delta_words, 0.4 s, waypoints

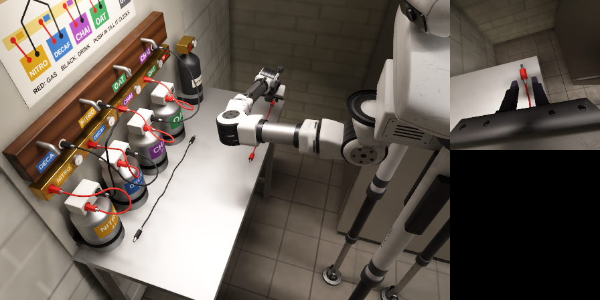R 175 925 1178, 17 84 51, 94 1 -34, 28. Base. Camera 987, -3 73 69, 100 4 0

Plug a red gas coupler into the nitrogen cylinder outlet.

R right 4 down 43 away 22 tipaway 0 B500500500
